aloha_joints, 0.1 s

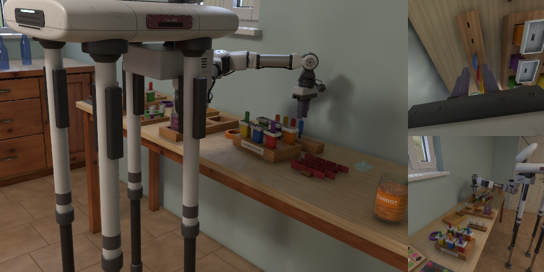R joints -37 103 87 90 77 93 37, 784 -80 1001, 0 1 -100, -100 0 0, 26. Torso joints 638. Base. Camera -589 -966 1407, 65 70 -31, 74 -67 4
[-0.649, 1.793, 1.523, 1.563, 1.352, 1.630, 0.645, 0.24, 0.638, 0.000, 0.000, 0.000]

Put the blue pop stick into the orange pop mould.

[-0.651, 1.776, 1.539, 1.572, 1.368, 1.612, 0.641, 0.24, 0.638, 0.000, 0.000, 0.000]
